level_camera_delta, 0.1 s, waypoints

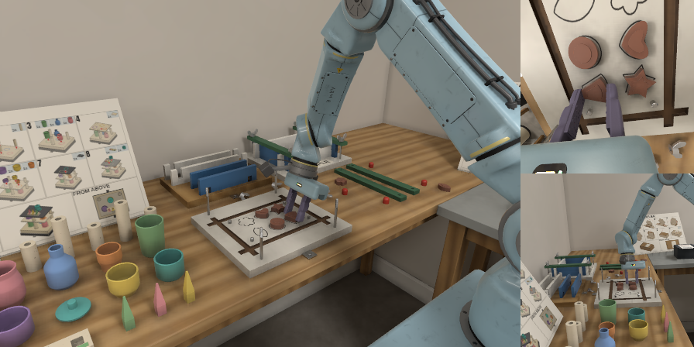R 68 416 764, -27 94 -20, -58 1 81, 31. Camera 1251, 0 39 92, 100 1 0

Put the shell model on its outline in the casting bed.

R500500500500500500506
